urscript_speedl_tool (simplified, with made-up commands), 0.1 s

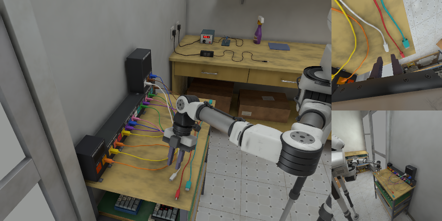R 18 656 628, -22 92 -32, 83 0 -56, 24. Base. Camera 721, -1 56 83, 100 2 0

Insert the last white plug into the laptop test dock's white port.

speedl(in_tool([0.012, 0.000, 0.029, 0.00, 0.00, 0.00]), a=5)
rq_move(200)
set_base([0.000, 0.000, 0.00])
